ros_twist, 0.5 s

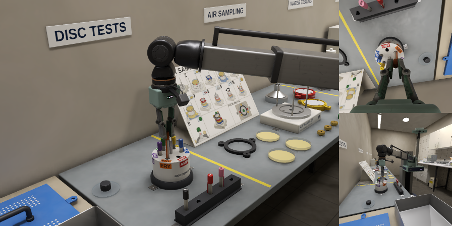R 541 -585 170, 0 0 -100, 98 -18 0, 12. Base. Camera 1109 55 554, -63 -69 -36, -73 68 -4

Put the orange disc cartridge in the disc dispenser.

twist: {linear: {x: 0.000, y: 0.000, z: -0.080}, angular: {x: 0.00, y: 0.00, z: 0.00}}
gripper: {position: 0.000}
cmd_vel: {linear: {x: 0.000, y: 0.000}, angular: {z: 0.000}}
